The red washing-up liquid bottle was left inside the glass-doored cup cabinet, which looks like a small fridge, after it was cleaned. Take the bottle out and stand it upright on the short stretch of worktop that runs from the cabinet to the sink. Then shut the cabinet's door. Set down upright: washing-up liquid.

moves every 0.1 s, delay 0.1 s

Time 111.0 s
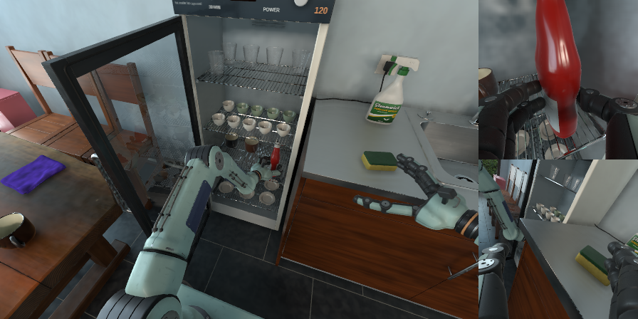C543 R605616351454523586579466552152t500408677i515590678m485590678e610535237 L548703461560528575578500438043t500533676i515466678m485469678e474612367

hold
hold
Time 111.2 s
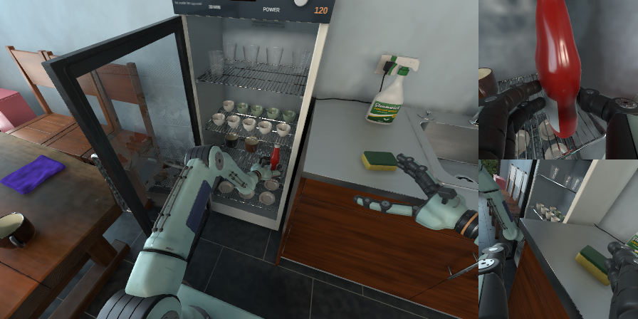C543 R605616351454523586579466552152t500408677i515590678m485590678e610535237 L548703461560528575578500438043t500533676i515466678m485469678e474612367

hold
L500497500
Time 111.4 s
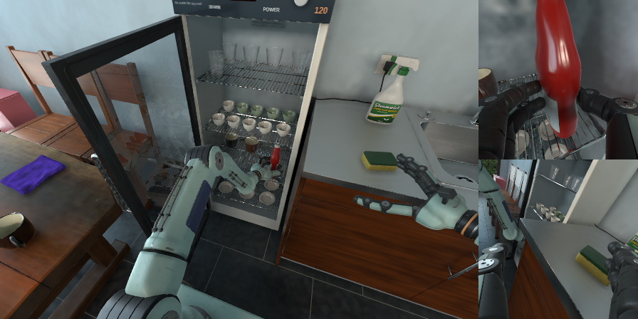C543 R605616351454523586579466552152t500408677i515590678m485590678e610535237 L548703461560528575578500438043t500533676i515466678m485469678e474612367

hold
hold
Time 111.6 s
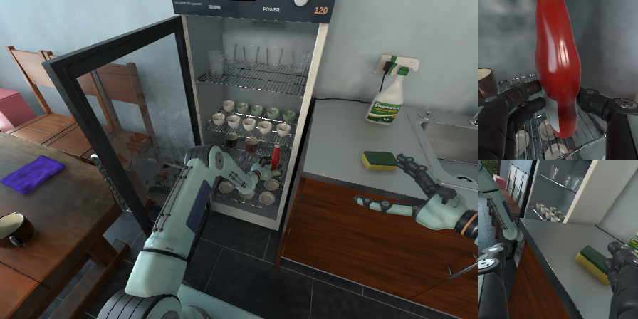C543 R605616351454523586579466552152t500408677i515590678m485590678e610535237 L548702461560528575578500438043t500533676i515466678m485469678e474611367

L500499499
hold
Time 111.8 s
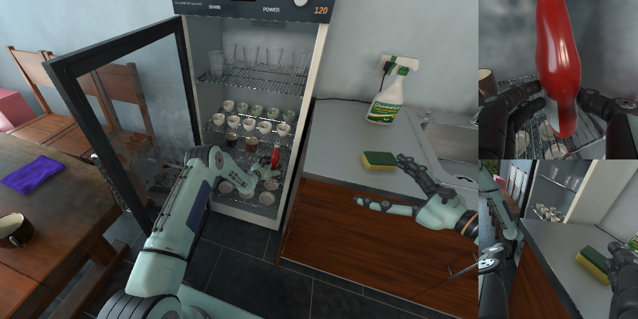C543 R605616351454523586579466552152t500408677i515590678m485590678e610535237 L548702461560528575578500438043t500533676i515466678m485469678e474611367

L499499498
L495498491
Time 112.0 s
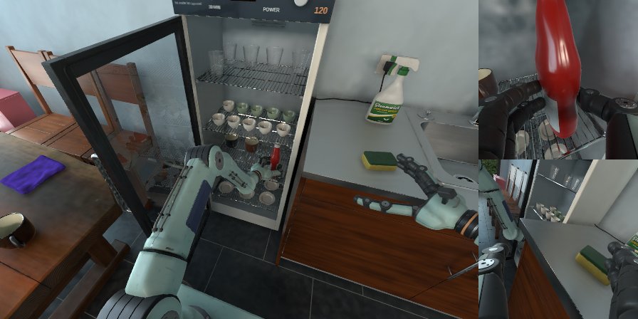C543 R605616351454523586579466552152t500408677i515590678m485590678e610535237 L548702460560528575578500438043t500533676i515466678m485469678e474611367

L490498481
L485499469e489485500
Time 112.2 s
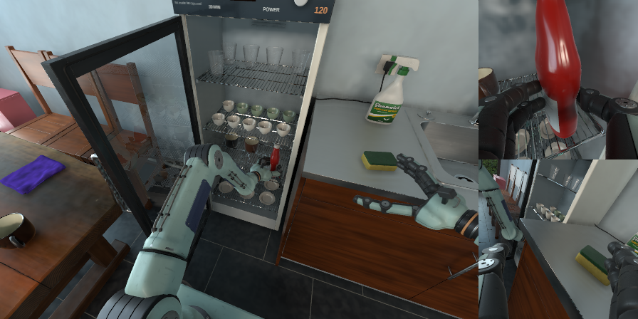C543 R605616351454523586579466552152t500408677i515590678m485590678e610535237 L546702456560528575578500438043t500533676i515466678m485469678e473609367

L480499461
L477499457500500499500
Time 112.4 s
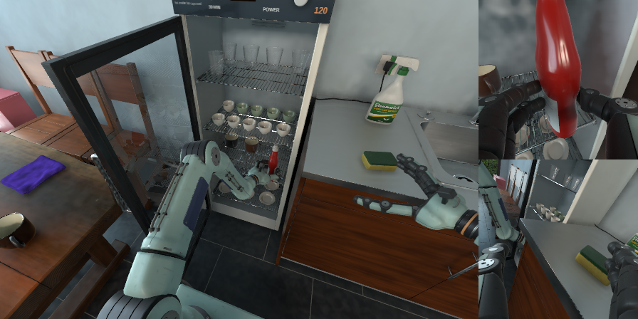C543 R605616351454523586579466552152t500408677i515590678m485590678e610535238 L543702451560528575578500438043t500533676i515466678m485469678e472607367

L478497455
L479492456
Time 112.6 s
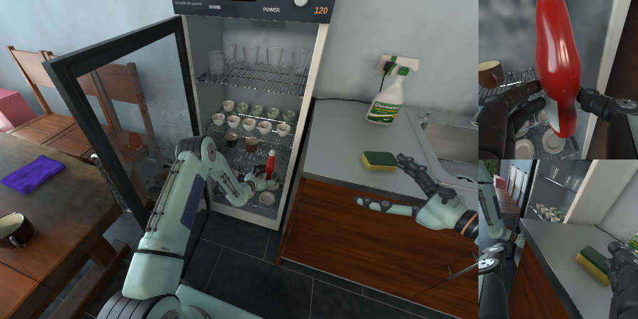C543 R605616352454523586578466552152t500408677i515590678m485590678e610535238 L538702441560528575578500438043t500533676i515466678m485469678e469602366

L481481461500502500500
L487465473500503500500e482464491
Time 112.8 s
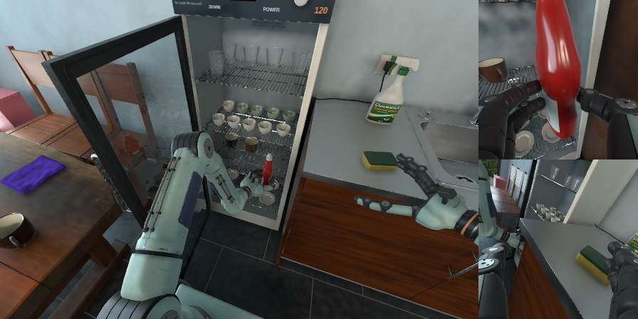C543 R605616351454523586578466552152t500408677i515590678m485590678e610535237 L534700432560528575578500438043t500533676i515466678m485469678e468598366

L494452485500504500500e481456486
L499446492500505500500e483453482
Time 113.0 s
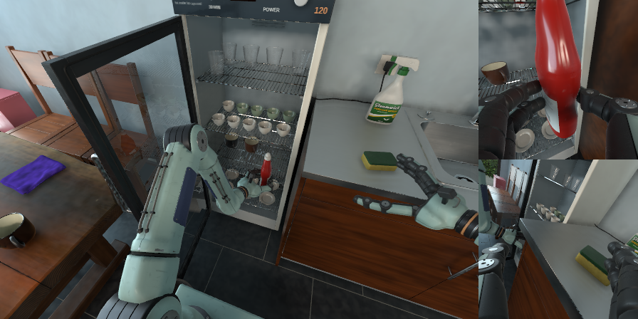C543 R605616351454523586578466552152t500408677i515590678m485590678e610535238 L532692427561528574577500436043t500533676i515466678m485469678e464591364

L501444495500505500500e483454479
L501443497500505499500
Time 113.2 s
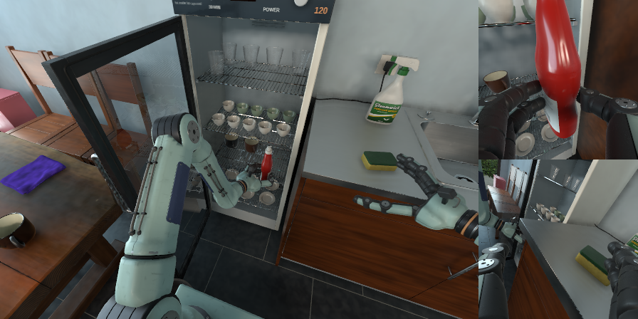C543 R605616351454523586578466552152t500408677i515590678m485590678e610535238 L532680425564528572575500434043t500533676i515466678m485469678e461581360

L500443498500505499500
L500443498501505500500
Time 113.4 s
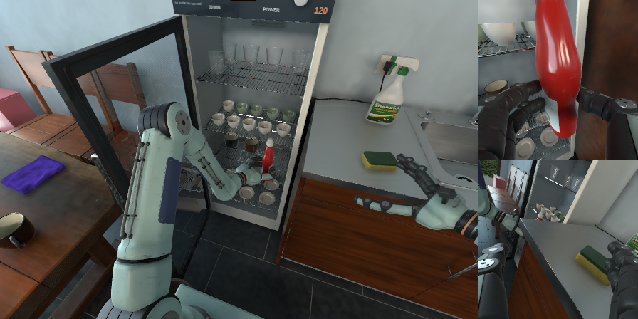C543 R605616351454523586578466552152t500408677i515590678m485590678e610535238 L532668425566528569572499431043t500533676i515466678m485469678e457571355

L501444497501505500500
L501444497500504500500
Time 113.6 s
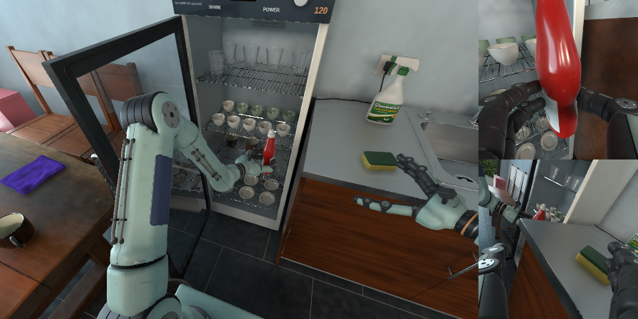C543 R605616351454523586578466552152t500408677i515590678m485590678e610535238 L532654424569527567569500428043t500533676i515466678m485469678e452558346

L500444497500504500500e480469469
L500444497500505500500e478473470
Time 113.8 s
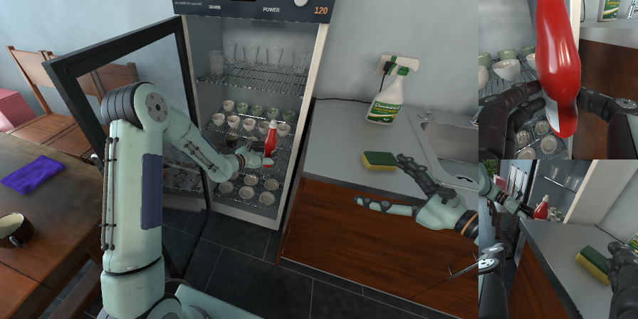C543 R605616352454523586579466552152t500408677i515590678m485590678e610535238 L532642423571528565567500426043t500533676i515466678m485469678e448551339

L500444498500505499500e480476470
L501443498500504499500e482479471
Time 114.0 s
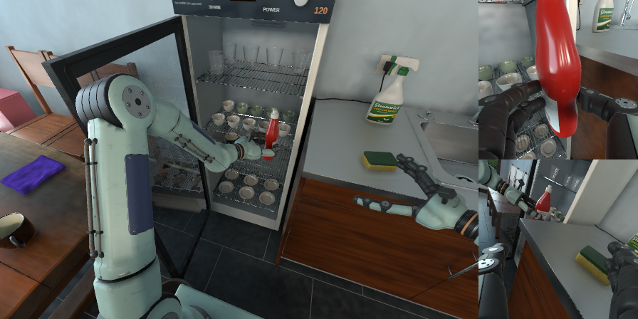C543 R605616351454523586578466552152t500408677i515590678m485590678e610535238 L532633423573528562565500424043t500533676i515466678m485469678e446548336

L503444496501504500500
L508446493501505500500
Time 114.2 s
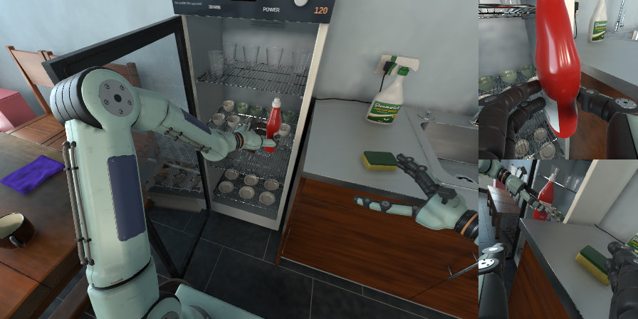C543 R605616351454523586578466552152t500408677i515590678m485590678e610535238 L533619422575528560562500422043t500533676i515466678m485469678e440542326

L515449490500506500500
L526457486500507499500
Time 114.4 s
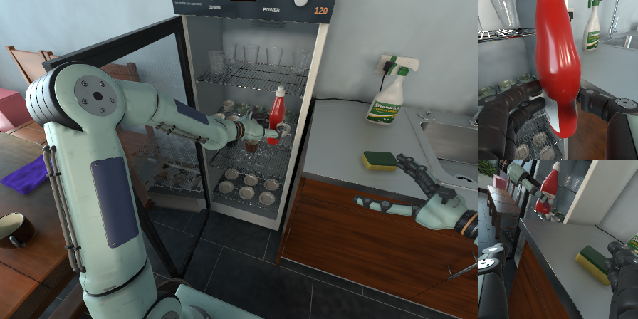C543 R605616351454523586578466552152t500408677i515590678m485590678e610535238 L535611420577528558560500420043t500533676i515466678m485469678e439540324

L535466481500507499500
L542478478500506500500
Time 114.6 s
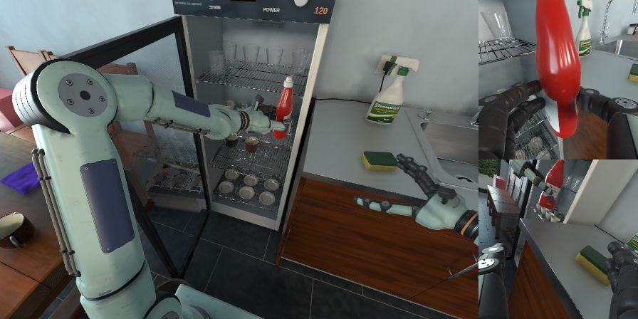C543 R605616351454523586579466552152t500408677i515590678m485590678e610535238 L543601416580528553555499416043t500533676i515466678m485469678e439537319

L546487476501506500500
L548495475501506499500
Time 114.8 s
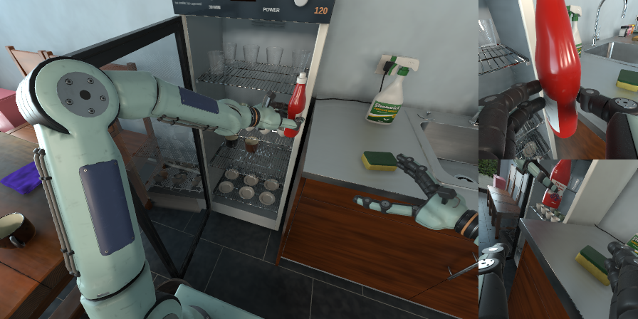C543 R605616352454523586579466552152t500408677i515590678m485590678e610535238 L551598412582528550552500415043t500533676i515466678m485469678e440537319

L548499475500505499500
L548500475500505500500
